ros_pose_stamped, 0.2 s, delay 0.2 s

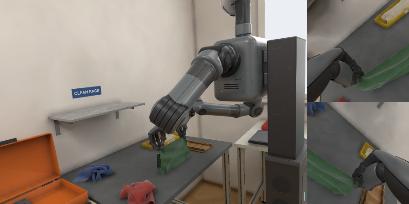R 424 -28 133, -7 -2 -100, 99 8 -7, 0, tips 15 39 123, 24 51 125, 6 52 125, -13 48 121. L 403 187 135, -7 -1 -100, -99 -8 8, 0, tips 14 -40 124, 24 -51 125, 6 -50 125, -13 -48 121. Base. Camera -297 928 502, 69 -71 -13, -72 -69 -8
right_pose: {position: {x: 0.4237, y: -0.0277, z: 0.1332}, orientation: {x: -0.678, y: -0.734, z: 0.030, w: 0.020}}
right_gripper: {position: 0.0000}
right_thumb: {thumb_x: 0.0151, thumb_y: 0.0387, thumb_z: 0.1234}
right_index: {index_x: 0.0238, index_y: 0.0510, index_z: 0.1251}
right_middle: {middle_x: 0.0056, middle_y: 0.0516, middle_z: 0.1249}
right_ring: {ring_x: -0.0126, ring_y: 0.0477, ring_z: 0.1205}
left_pose: {position: {x: 0.4026, y: 0.1872, z: 0.1354}, orientation: {x: 0.734, y: -0.678, z: -0.024, w: 0.029}}
left_gripper: {position: 0.0000}
left_thumb: {thumb_x: 0.0138, thumb_y: -0.0404, thumb_z: 0.1235}
left_index: {index_x: 0.0238, index_y: -0.0507, index_z: 0.1249}
left_middle: {middle_x: 0.0056, middle_y: -0.0497, middle_z: 0.1245}
left_ring: {ring_x: -0.0126, ring_y: -0.0479, ring_z: 0.1211}
base: {forward: 0.0000, left: 0.0000, turn_left: 0.000}

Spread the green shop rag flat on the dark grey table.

right_pose: {position: {x: 0.4760, y: -0.0238, z: 0.1089}, orientation: {x: -0.674, y: -0.729, z: 0.092, w: 0.079}}
right_thumb: {thumb_x: 0.0209, thumb_y: 0.0699, thumb_z: 0.1080}
right_index: {index_x: 0.0218, index_y: 0.0305, index_z: 0.1153}
right_middle: {middle_x: 0.0056, middle_y: 0.0408, middle_z: 0.1191}
right_ring: {ring_x: -0.0121, ring_y: 0.0477, ring_z: 0.1205}
left_pose: {position: {x: 0.4543, y: 0.1913, z: 0.1089}, orientation: {x: 0.727, y: -0.676, z: -0.079, w: 0.088}}
left_thumb: {thumb_x: 0.0217, thumb_y: -0.0726, thumb_z: 0.1077}
left_index: {index_x: 0.0219, index_y: -0.0309, index_z: 0.1153}
left_middle: {middle_x: 0.0056, middle_y: -0.0410, middle_z: 0.1190}
left_ring: {ring_x: -0.0131, ring_y: -0.0477, ring_z: 0.1212}
